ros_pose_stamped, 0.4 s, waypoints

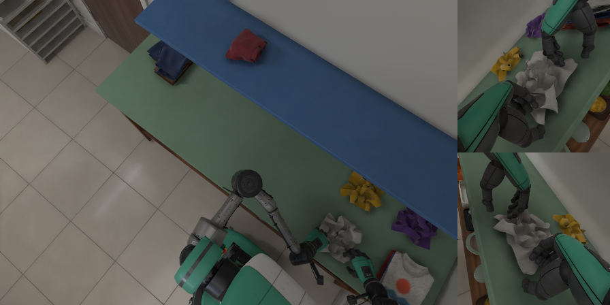R 403 -285 32, 2 7 -100, 74 67 6, 35, tips 15 22 124, 21 72 125, 4 72 125, -12 72 122, -28 74 109. L 386 -136 31, 4 -6 -100, -92 39 -6, 31, tips 15 -24 124, 21 -70 125, 4 -70 125, -12 -71 122, -28 -72 109. Base. Camera 218 193 1219, 21 17 -96, 60 -80 0
right_pose: {position: {x: 0.4035, y: -0.2848, z: 0.0322}, orientation: {x: -0.407, y: -0.913, z: -0.037, w: 0.006}}
right_gripper: {position: 0.0349}
right_thumb: {thumb_x: 0.0152, thumb_y: 0.0216, thumb_z: 0.1243}
right_index: {index_x: 0.0208, index_y: 0.0715, index_z: 0.1253}
right_middle: {middle_x: 0.0039, middle_y: 0.0716, middle_z: 0.1251}
right_ring: {ring_x: -0.0125, ring_y: 0.0724, ring_z: 0.1215}
right_little: {little_x: -0.0277, little_y: 0.0743, little_z: 0.1091}
left_pose: {position: {x: 0.3862, y: -0.1363, z: 0.0305}, orientation: {x: -0.553, y: 0.833, z: -0.035, w: 0.000}}
left_gripper: {position: 0.0309}
left_thumb: {thumb_x: 0.0152, thumb_y: -0.0242, thumb_z: 0.1239}
left_index: {index_x: 0.0209, index_y: -0.0701, index_z: 0.1254}
left_middle: {middle_x: 0.0040, middle_y: -0.0700, middle_z: 0.1249}
left_ring: {ring_x: -0.0123, ring_y: -0.0705, ring_z: 0.1218}
left_little: {little_x: -0.0279, little_y: -0.0725, little_z: 0.1094}
base: {forward: 0.0000, left: 0.0000, turn_left: 0.000}

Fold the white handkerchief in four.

right_pose: {position: {x: 0.4045, y: -0.2833, z: 0.0237}, orientation: {x: -0.407, y: -0.913, z: -0.037, w: 0.006}}
right_gripper: {position: 0.0348}
right_thumb: {thumb_x: 0.0153, thumb_y: 0.0214, thumb_z: 0.1243}
right_index: {index_x: 0.0207, index_y: 0.0712, index_z: 0.1255}
right_middle: {middle_x: 0.0039, middle_y: 0.0711, middle_z: 0.1251}
right_little: {little_x: -0.0275, little_y: 0.0746, little_z: 0.1091}
left_pose: {position: {x: 0.3823, y: -0.1330, z: 0.0227}, orientation: {x: -0.556, y: 0.830, z: -0.035, w: 0.000}}
left_gripper: {position: 0.0310}
left_thumb: {thumb_x: 0.0153, thumb_y: -0.0240, thumb_z: 0.1239}
left_index: {index_x: 0.0209, index_y: -0.0707, index_z: 0.1254}
left_middle: {middle_x: 0.0040, middle_y: -0.0699, middle_z: 0.1250}
left_little: {little_x: -0.0279, little_y: -0.0723, little_z: 0.1094}
